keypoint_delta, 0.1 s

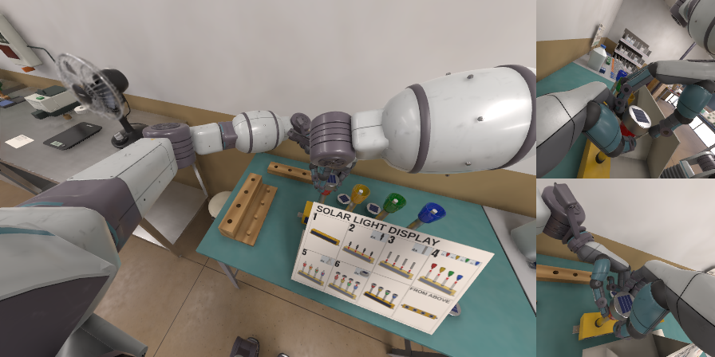R 198 429 366, 1 100 0, 77 -1 64, 64, tips 22 16 153, 34 101 155, 9 101 155. L 198 468 382, -13 44 -89, -99 0 15, 22, tips 22 -28 153, 23 -85 155, 9 -56 79. Base. Camera 691, 0 75 66, 100 0 0

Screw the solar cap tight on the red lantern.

R505499500530499481462500521t500501500i500499500m500499500 L501499499515501497485501502t503473493i504524493m500501501 B500500500
